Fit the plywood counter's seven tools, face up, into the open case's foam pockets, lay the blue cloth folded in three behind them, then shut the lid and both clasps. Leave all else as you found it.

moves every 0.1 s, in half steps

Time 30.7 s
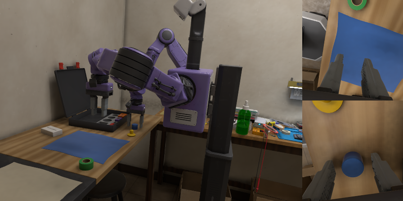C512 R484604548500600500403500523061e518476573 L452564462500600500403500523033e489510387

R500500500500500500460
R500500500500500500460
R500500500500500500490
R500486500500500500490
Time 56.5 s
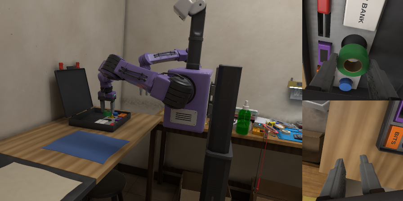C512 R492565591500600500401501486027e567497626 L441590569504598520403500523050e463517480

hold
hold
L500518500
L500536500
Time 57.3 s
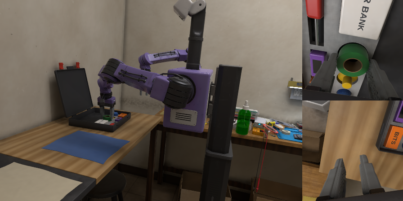C512 R492565591500600500401501486027e567497626 L440599569504598520403499523050e463521481

L502518499
L500512500
hold
hold
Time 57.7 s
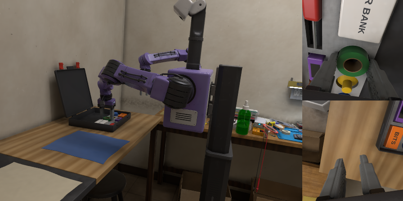C512 R492565591500600500401500486027e567497626 L441601569504598520403499523050e463522481

R490502487500486500509e484504503 L500502500500500500510
R476506470500472500500e462506506 L500498500500500500508
R458512446500450500500e430506505 L500478500
R445516429500434500500e408494495 L498450494
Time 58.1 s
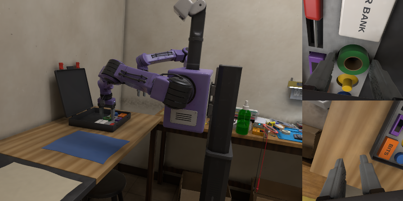C512 R487566585501600501406501466036e561497626 L441599569504598520403499523058e463522481

R437520417499424503500e395482478 L490424468498502501500
R435520411499420503500e394476464 L481416433496502501500e482442434
R434520409499418503500e395484459 L472430396494504500500e475444405
R432520410498418501500e395496457 L466456370492504500500e474454391
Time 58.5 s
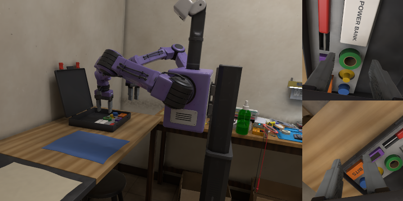C512 R476570569500600501434501425036e542493620 L437586556504598518403499525058e460512471

R432522410498418501500e397508457 L462478357492506500500e479464385
R433522412498418501500e400518456 L463492352490506501500e485474383
R433520412499418503500e405524452 L463500352490506501500e492482385
R433520412499418503500e409530449 L462502351490504501500e499490387
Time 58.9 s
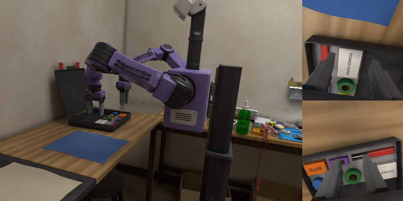C512 R464573554500600501479501402036e523496612 L431584530503599513404499528058e458506450

R432520410499418503500e413536443 L462502351490504501500e505494389
R432522410498418501500e416542440 L462502351490504501500e512498391
R433520412499420503500e422546436 L462502351490506501500e518502396
R433522414499420503500e429550432 L462504351488506502500e522508401
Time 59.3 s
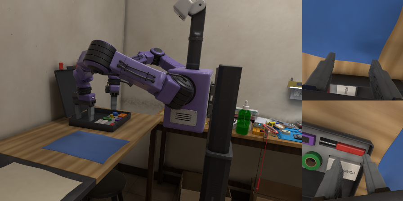C512 R452577537500600500529500404036e508503600 L424584503502600508405499531058e460506430

R433522414499418503500e434552428 L462510351488506502500e525514404
R433524412499418503500e438556421 L463516354490506501500e528518409
R433528412499418503500e444562415 L464530365490504503500e526524421
R433536414501420502500e451566409 L469542380492504502500
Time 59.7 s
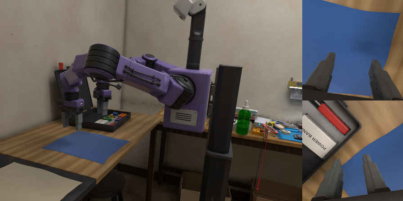C512 R440582521500600500572500431036e496513586 L418588478500600503406499534058e465509413

R437548419501424502500e458572404 L480548416
R445556429501432502500 L490544453496502499500
R461556449499452503500 L497530482
R477546472499472503500
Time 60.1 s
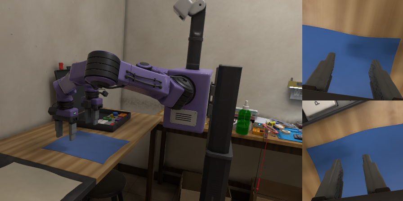C512 R432590510501600500592499460036e490525570 L415595469501600501406500535058e466513408

R488528489
hold
R498504501501498502500
hold
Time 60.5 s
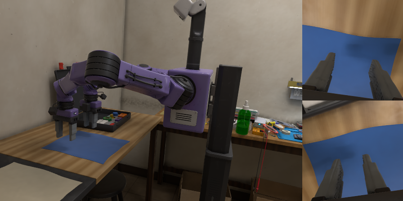C512 R431594509500600500594500465036e490527567 L416595469500600500406500535058e466513408

R501500502 L500500500
R501500502 L500502500500500500476
R503510501 L502510499
R503522501 L504520499
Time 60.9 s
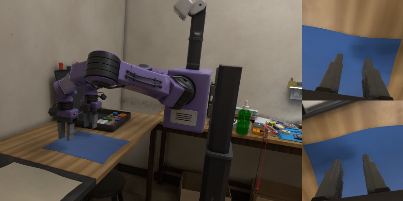C512 R431595509500600500594500466036e490528568 L416596469501600500406500535034e466513408

R503536501 L504534501
R501546502 L503544501
R500548500e499528498 L500546500499498503500
R500544500e497528499 L502542499
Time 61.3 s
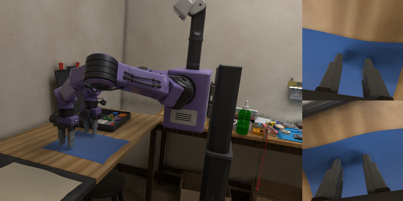C512 R431603509500600500594500466036e489531567 L416604469500600500406500534034e465516409

R500532500e501522497 L502530499
R501522502 L502520499
R501512502 L500510500
R500508500 L500508500
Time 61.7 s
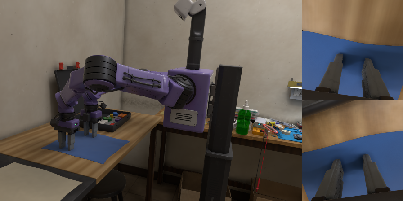C512 R431607509500600500594500466036e489534567 L416607469499600500406500534034e464517409

hold
hold
R499506498500500500494 L499508498500500500494
hold
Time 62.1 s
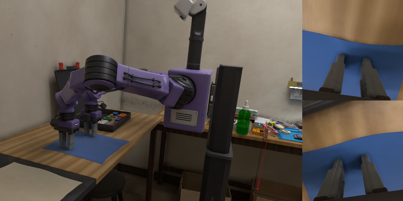C512 R431607509500600500594500466030e489534567 L416607469499600500406499534028e464517410

R499506496500500500494 L497508497500500500494
R496506495 L496508495
R496506495500500500494 L496508493500500500494
R496506495 L496508493
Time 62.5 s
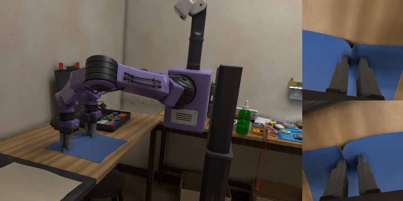C512 R431607509500600500594500466020e489534566 L416607469499600500406499534018e464517409

R496506495500500500494 L496508493500500500494
R496506495 L496508493
R496506495500500500495 L496508493499500498496
hold
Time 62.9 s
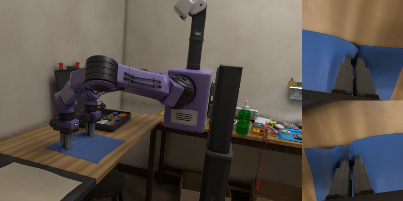C512 R431607508499600500594501466010e489534565 L416607468500600500406500534008e464517409

R499508498500500500497 L497508497500500500497
hold
R500506500499502498497 L499508496500500500497
hold
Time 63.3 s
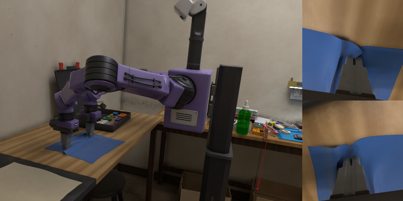C512 R431607508499600500594500466002e489534565 L416607468499600500406499535002e464517409

hold
R498498501500500500500 L497498497
R498484501 L497486497
R498462501 L497462497
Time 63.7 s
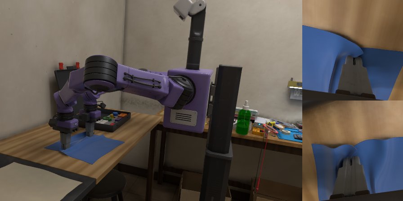C512 R430605508500600500594500465002e489534565 L416605468500600500406500535002e465517408

R501438502 L499438498e513482488
R505414503e503460510 L504414499e516476485
R504398501e505452509 L504398499
R506384500503500501500e506444506 L504384499499500503500
